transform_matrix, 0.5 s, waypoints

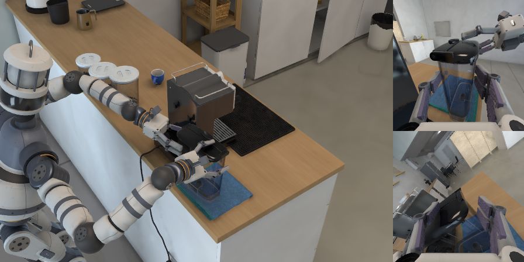R 484 -511 211, 95 18 -27, -4 -76 -65, 80. L 464 -363 172, 38 -91 -15, -92 -38 0, 69. Camera -193 -1360 1223, 44 63 -64, 82 -57 1
right matrix: 0.320 -0.044 0.947 0.484 -0.626 -0.760 0.176 -0.511 0.712 -0.648 -0.271 0.211; gripper: 0.080
left matrix: 0.058 -0.924 0.378 0.464 -0.143 -0.383 -0.913 -0.363 0.988 -0.001 -0.154 0.172; gripper: 0.069

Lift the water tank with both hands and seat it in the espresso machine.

right matrix: 0.323 -0.055 0.945 0.485 -0.632 -0.755 0.172 -0.512 0.704 -0.653 -0.278 0.209; gripper: 0.072
left matrix: 0.052 -0.925 0.376 0.463 -0.151 -0.379 -0.913 -0.363 0.987 -0.009 -0.159 0.172; gripper: 0.059
